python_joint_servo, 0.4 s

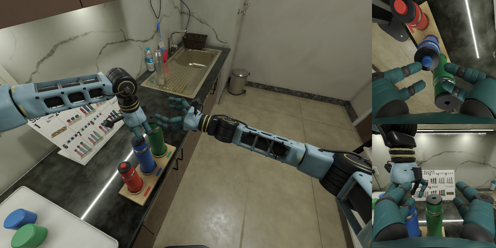R joints 55 39 -76 100 3 8 149, 539 59 1174, 42 91 0, 91 -42 0, 82, tips 19 -49 131, 19 49 131, -19 48 131, -19 -49 131. L joints 99 40 -104 95 -84 81 93, 501 164 1095, 0 0 -100, 78 63 0, 33, tips 19 23 109, 19 -27 111, -19 -23 109, -19 23 109. Torso joints 846. Base. Camera 135 -2 1545, 68 -2 -74, -3 -100 0
right.servo_j([0.961, 0.676, -1.320, 1.742, 0.054, 0.133, 2.598])
right.gripper.move(0.082)
right.move_thumb(0.019, -0.049, 0.131)
right.move_index(0.019, 0.049, 0.131)
right.move_middle(-0.019, 0.048, 0.131)
right.move_ring(-0.019, -0.049, 0.131)
left.servo_j([1.720, 0.694, -1.814, 1.653, -1.466, 1.411, 1.617])
left.gripper.move(0.033)
left.move_thumb(0.019, 0.023, 0.109)
left.move_index(0.019, -0.027, 0.111)
left.move_middle(-0.019, -0.023, 0.109)
left.move_ring(-0.019, 0.023, 0.109)
torso.move(0.846)
base.move(0.000, 0.000, 0.000)

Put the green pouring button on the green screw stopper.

right.servo_j([0.960, 0.676, -1.319, 1.746, 0.054, 0.130, 2.597])
right.move_index(0.019, 0.050, 0.131)
right.move_middle(-0.019, 0.049, 0.131)
left.servo_j([1.761, 0.958, -1.826, 1.952, -1.507, 1.432, 1.569])
left.gripper.move(0.030)
left.move_index(0.019, -0.024, 0.110)
left.move_middle(-0.019, -0.022, 0.109)
